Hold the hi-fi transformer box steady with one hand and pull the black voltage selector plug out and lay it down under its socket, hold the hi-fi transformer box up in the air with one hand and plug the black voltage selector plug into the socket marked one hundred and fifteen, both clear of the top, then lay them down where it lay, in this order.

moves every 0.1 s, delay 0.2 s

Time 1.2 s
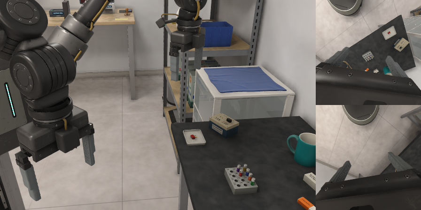C528 R455596353500600500564500577110e399515325 L522582449500600500564500577110e477508494

hold
R500503500 L500502500
R500509500e500509500 L500509500e500509500
R500518500e500518500 L500518500e500518500
R500525500e500524499 L500525500e501524501
R500527500e501525498 L500527500e502525502
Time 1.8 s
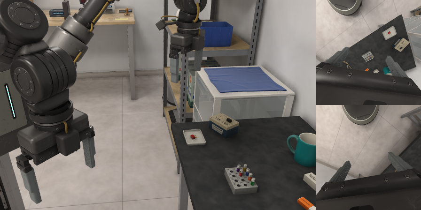C528 R455599353500600500564500577110e399517325 L522584449500600500564500577110e477509495

R500524500e501523499 L500525500e501524501
R500519500e499521501 L499520500e499521499
R499512500e497515502 L499511500e497515498
hold
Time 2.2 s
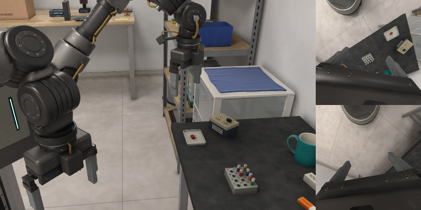C528 R455609353500600500564500577110e399526325 L522595449500600500564500577110e478519495

hold
hold
hold
hold
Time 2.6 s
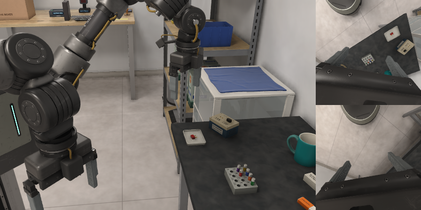C528 R455611353500600500564500577110e399530325 L522596449500600500564500577110e477523495

R502501502502505498476e498500498 L503504504501505498500
R505502505504511497500e496500495 L506508509503512496500
R507504508507517495500e497506487 L509513515506520493500
R509506510509522493500 L513516519508525492500
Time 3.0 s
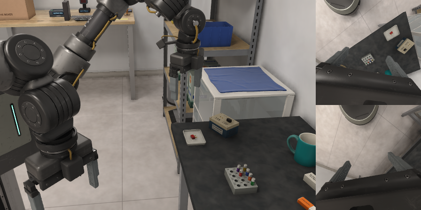C528 R456612354501600502567498574109e398530325 L523597450502600501567498574110e477523495

R511508511511525493500 L515519522510529491500
R512507511512526494500 L515519523512530491500
R512507512513526495500 L515519524513530492500
R511507513514526495500e503527475 L515519524514529493500
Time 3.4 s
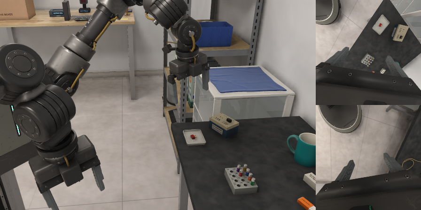C528 R460614358512599512586484549086e398534318 L528604458515598510588482545110e477524497

R511507513514525496500 L515520524515529494500
R511507512515525497500 L516520523516529494500
R511507512516524498500 L516520523517528495500
R511507512517524498500 L515519524519527495500
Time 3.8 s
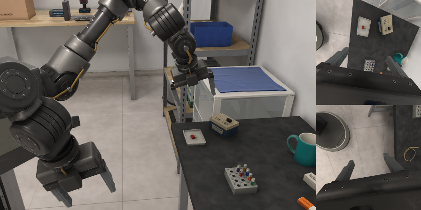C528 R464617363524594524595472511086e399544308 L534612468530593520595469501110e478526500

R511507512518523499500 L515519523520526496500
R511507512519523500500 L515520523521526497500
R512508512519522501500 L516521523522525498500
R512507512520522501500 L516522525523525499500
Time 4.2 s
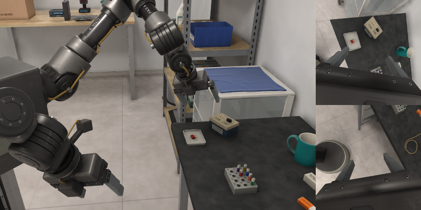C528 R469620368536586536592473473086e399555301 L541620478545585529585470457110e481529500

R511507512521521502500 L517524525523523499500
R511507512521520502500 L517528524523521499500
R510507511520517503500 L516531520518516499500
R509506510517514503500 L515532516511510500500
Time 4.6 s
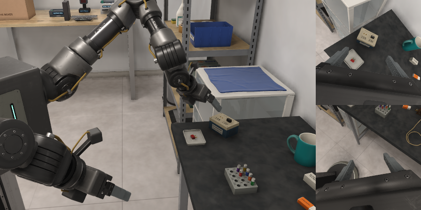C528 R474623373546575546579488440086e400568296 L548630488557573537564488424110e487535500

R507504507513511502500 L511527511505504500500
R504502506510508501500 L507520507
L503510502
R500501500502501500500
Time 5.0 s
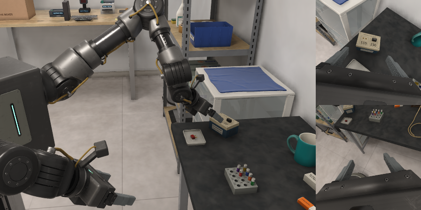C528 R477625377553567552566506425086e400579293 L553642493562568540554500416110e494545500

hold
hold
hold
L507507504
L515516509
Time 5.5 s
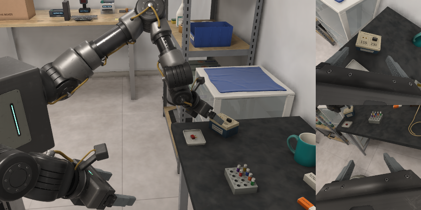C528 R477625377554565554565508424086e400582292 L553643494562568540554500416110e495547500

L524527516
L529532520
L528531519
L524526515
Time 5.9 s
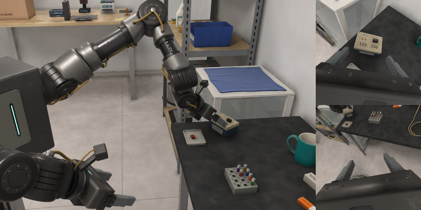C528 R477625377554565554565508424086e400582292 L559649497562568540554500416110e498553502

L517518510
L511512508
L506506504
hold
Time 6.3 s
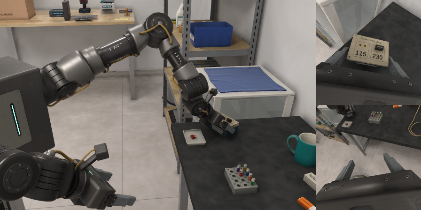C528 R478625377554565553565508424086e400582292 L569660504562568540555500416110e501563504

hold
hold
hold
L500500500500499500460
L500500500500499500460
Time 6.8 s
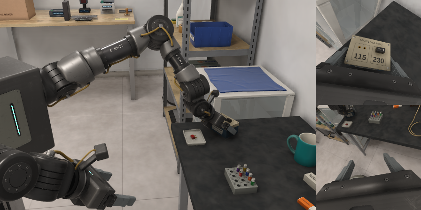C528 R477625377554565554565508424086e400582292 L570662505562568540554500416110e501564505

L500500500500500500460
L499500500500500500460
L499500500500500500490
L499500500500500500490
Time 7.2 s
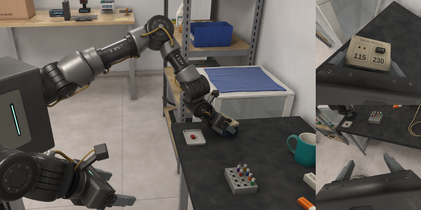C528 R478625377554565554565508424086e400582292 L570662505562568540555500416100e501564504

L499500500500500500490
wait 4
R502501502504503501500 L498489498
R504502505508505502500 L497478495
R507504508513508503500 L494464486496500502500e488473502
R509505510516511504500 L486456476491499505500
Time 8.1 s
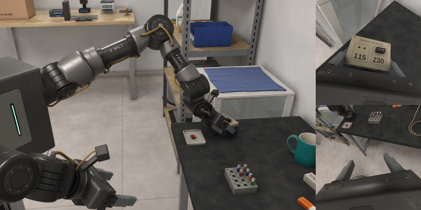C528 R478626378555564554563512423086e400583292 L570661505561568540555500416100e501564505

R510507512520513505500 L479462464484497510500
R511507514522513505500 L475475458478495515500
R513508515523513506500 L474485454474494518500
R514508515524512506500 L474487452473494519500
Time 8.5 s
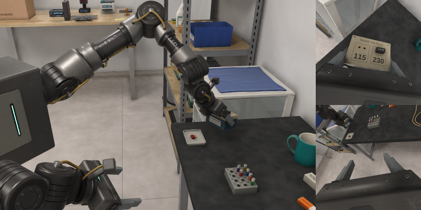C528 R482628382560554560549534420086e402593293 L564647494552580529558493419100e495553507

R513507515524511506500 L473488452474494520500
R512507514524510507500e499541510 L472487452475493521500
R512507514524508507500e499539512 L472487451476493522500
R513508514525508507500e498541515 L472488451477493522500
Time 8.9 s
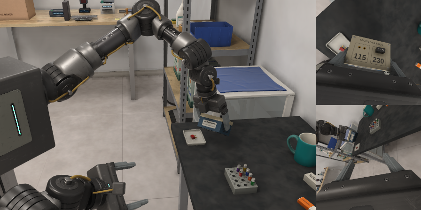C528 R488632389565539565532564430086e402610296 L553644475525597500568482429100e491552511

R513508514525507507500 L472490450478494521500
R513508515525506508500 L471491449480494519500
R513507515526505508500 L471492449483495518500
R514507515526504508500 L471493450485496517500
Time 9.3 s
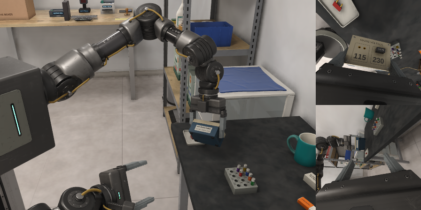C528 R494635395569523569517587453086e402626302 L542641456497595470580485442100e493556512

R515507516525503508500 L471494450486497515500
R516507518523502507500 L471495450487497514500
R517505519517501505500 L473495455489498512500
R517502518511501503500 L476496461491498511500
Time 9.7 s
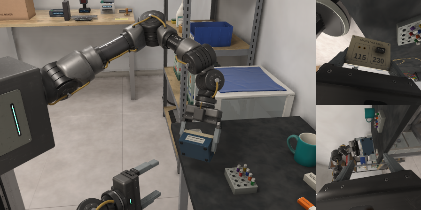C528 R500638401571507571504599487086e402641312 L530640436478585452586493449100e497562511

R514500515 L482495470493499508500
R509500511 L487495479495499506500
R504499506 L493495488496499503500
hold
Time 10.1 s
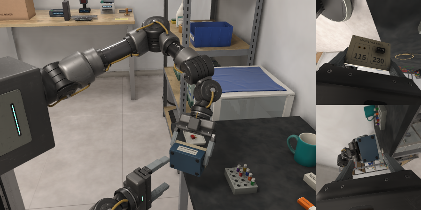C528 R507639408571500570500600500086e405646323 L522640421469576443587500452100e500566508

hold
hold
hold
hold
hold
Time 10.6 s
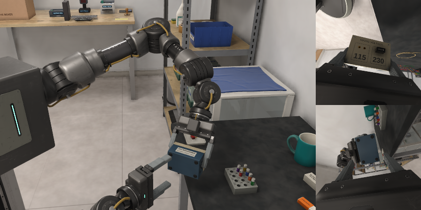C528 R508639409571500570500600500086e406646325 L521640419468574441588500452100e500567508

R498499499 L498496500
hold
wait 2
R506499507
R513500514
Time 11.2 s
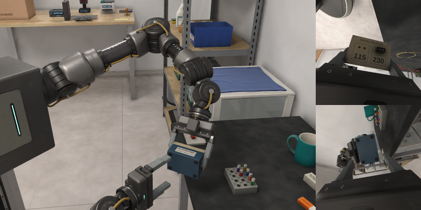C528 R508639409571500570500600500086e406646325 L521640419468574441588500452100e500567508

R521499522 L500497500
R525500526500499500500
R524499526
R520499521
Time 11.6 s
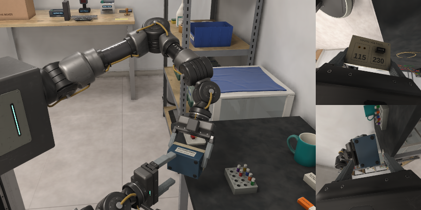C528 R513639414571500570500600500086e410644330 L521640419468574441588500452100e500567508

R514499515
R509499510
R504499505
hold
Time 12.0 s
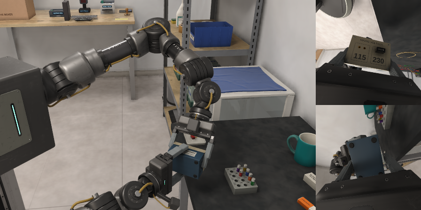C528 R521639423570500571500600500086e417640342 L521640419468574441588500452100e500567508

R499499500
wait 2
R499499500500500500460
R499499500500500500460
R499499500500500499460
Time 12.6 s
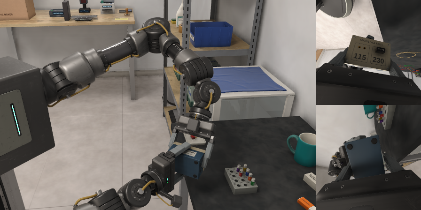C528 R523639424571500571500600500086e418639344 L521640419468574441588500452100e500567508

R499500500500500500460
R499500500500500500490
R499500500500500500490
R499500500500500500490
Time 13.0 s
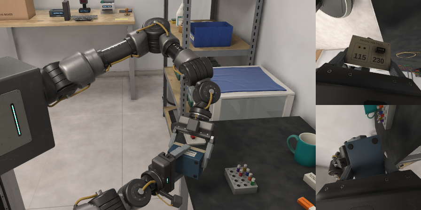C528 R523639424571500571500600500070e418639344 L521640419468574441588500452100e500567508

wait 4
L499498500500500500510
hold
hold
hold
R499494500
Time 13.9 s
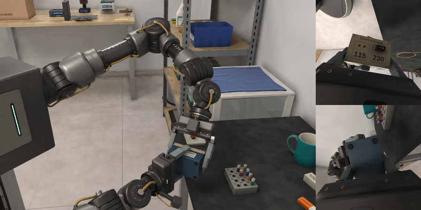C528 R523640424571501571499600500070e418639344 L521639419468574441588500452110e500567508

hold
hold
hold
L500495503
L503488509
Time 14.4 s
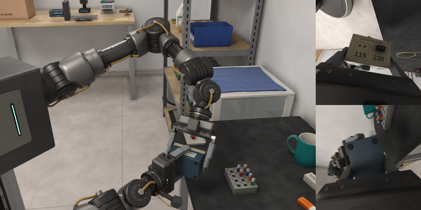C528 R523640424571500571500600500070e418639344 L521640419468574441588500452110e500567508

L506485514505500497500
L508487517514500492500
L508491516521500488500
L507495514524500487500
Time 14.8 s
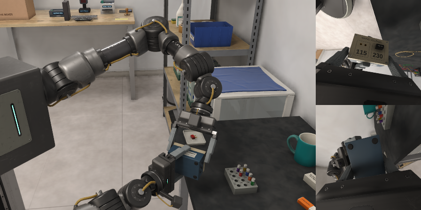C528 R523640424571500571500600500070e418639344 L522636423469576442588500452110e499565509

L506498512524500487500
L505499511522500488500
L504499510518500490500
L503499507513500492500
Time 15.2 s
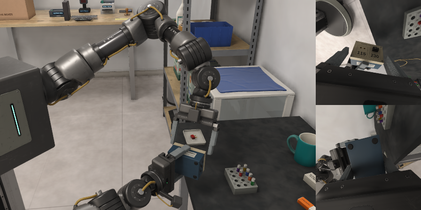C528 R523640424571500571500600500070e418639344 L526634428483593468588500453110e498550499

L502499504508500495500
L500500502504500498500
L499500501
hold
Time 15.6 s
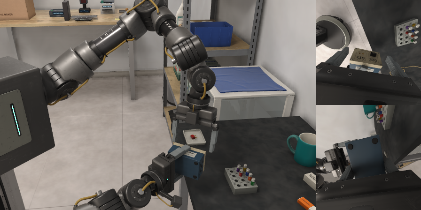C528 R523640424571500571500600500070e418639344 L527634431494599487588499453110e497542489

hold
L501501497500500500460
L503503494500500500460
L506507490500500500460
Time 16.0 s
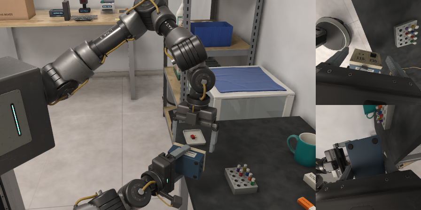C528 R523640424571500571500600500070e418639344 L527634432494599488588500453110e497542489

L508508489500500500460
L506510491500500501460
L503510493500500500461
L500508496
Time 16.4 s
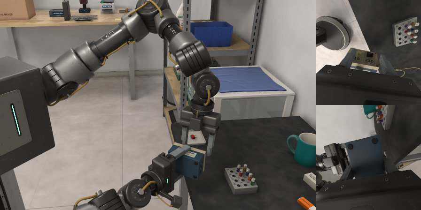C528 R523640424571500571500600500070e418639344 L530637428493599488588500453062e499543484

L499506498
L498505498
L498504499e503506501
L498502499
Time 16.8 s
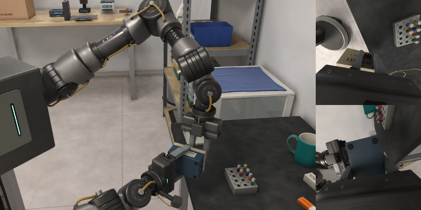C528 R523640424571500571500600500070e418639344 L531641426493599488588500453030e501545482

L499501500
hold
hold
hold
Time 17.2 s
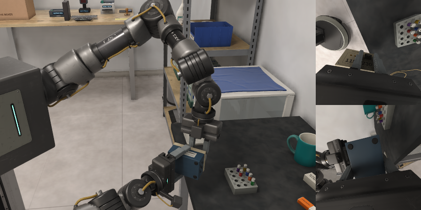C528 R523640424571500571500600500070e418639344 L531642426493599488588500453030e501546482

L499499500500500500470
hold
hold
hold
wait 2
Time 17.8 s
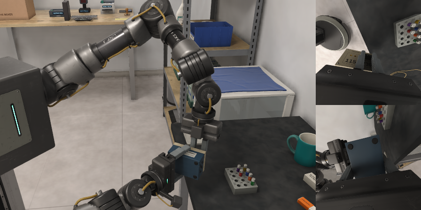C528 R523640424571500571500600500070e418639344 L531642426493599488588500453019e501547482

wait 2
L501499502
L502499505
L504499509
L506499511
L507499514
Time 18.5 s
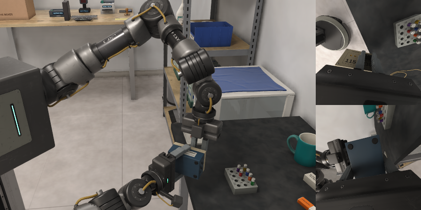C528 R523639425570500571500600500070e418639344 L531642427493599487588501452019e501547483

L508500515501500499500
R497498497500501499500 L507501513500502500500
L507504512500505500500
L506516509500509499500
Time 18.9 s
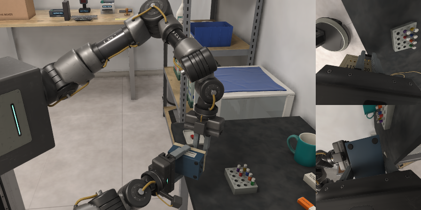C528 R523640424571500571500600500070e418639344 L534642432493599488588500452019e501547485

L504528504500511499500
L502537501500508500500
L501539499
L499535500
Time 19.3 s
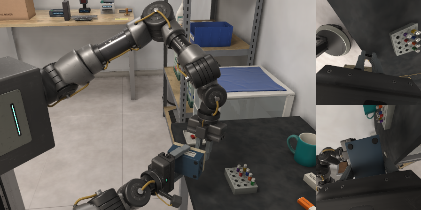C528 R523640424571500571500600500070e418639344 L536650435492599489581500441019e503550485

L498528500500500499500
L498518500
L499512500
L499506500
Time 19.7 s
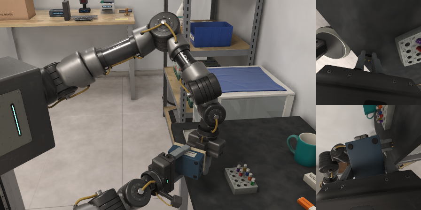C528 R523640424571500571500600500070e418639344 L536664435491599489580500440019e507558482

hold
hold
hold
L499500500
L499502500
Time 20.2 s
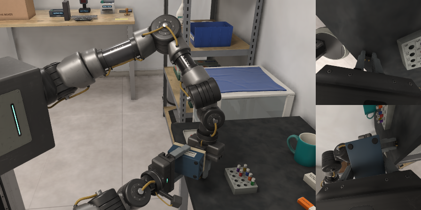C528 R523640424571500571500600500070e418639344 L536667435492599489580500440019e508560482

L499504500
L499505500
R499499500500500500500 L499499500
hold
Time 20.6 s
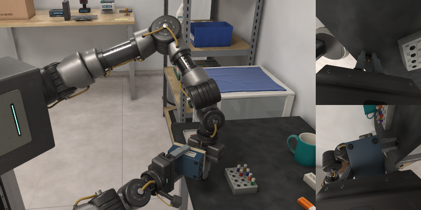C528 R523639424571500571500600500070e418639344 L536667435492599489580500440019e508560482

hold
hold
hold
hold
L500500499500500500513
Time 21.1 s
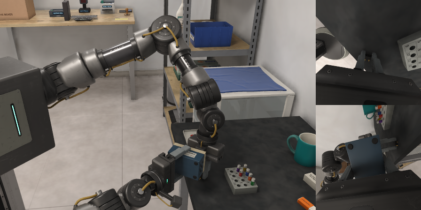C528 R523640424571501571499600500070e418639344 L536667435492599489580500440019e508560482

L500498500
L500491501
L501481502
L501473502
L501470503
L501472503
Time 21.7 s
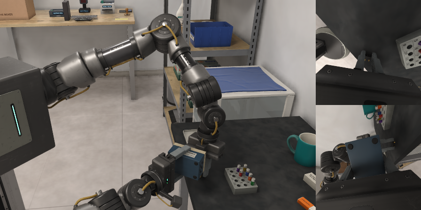C528 R523640424571501571499600500070e418639344 L537664435492599489580500440019e507559482

L501478502
L500487501
hold
L499499500
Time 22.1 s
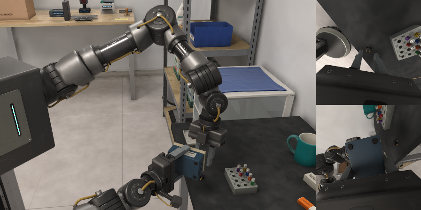C528 R523640424571501571499600500070e418639344 L538653436492599489580500440032e504553484

hold
hold
R494498490
R487497479
R480498465
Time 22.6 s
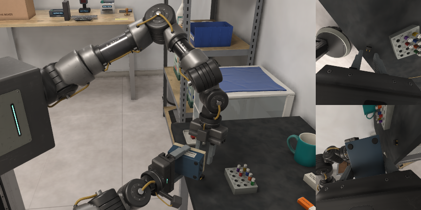C528 R523640424571501571499600500070e418639344 L538653436492599489580500440032e504552484

R476497457
R475498456
R477497460
R482498470
